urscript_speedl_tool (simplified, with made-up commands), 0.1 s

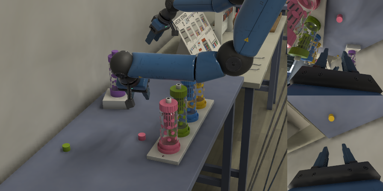R 16 616 1847, -43 82 37, -66 0 -75, 44. L -38 616 1268, 18 75 64, -96 0 27, 44. Base. Camera 793, -2 44 90, 100 4 0

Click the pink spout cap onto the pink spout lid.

right: speedl(in_tool([0.029, 0.001, 0.035, 0.00, 0.00, 0.00]), a=5)
right: rq_move(135)
left: speedl(in_tool([0.033, 0.007, 0.035, 0.00, 0.00, 0.00]), a=5)
left: rq_move(135)
set_base([0.000, 0.000, 0.00])
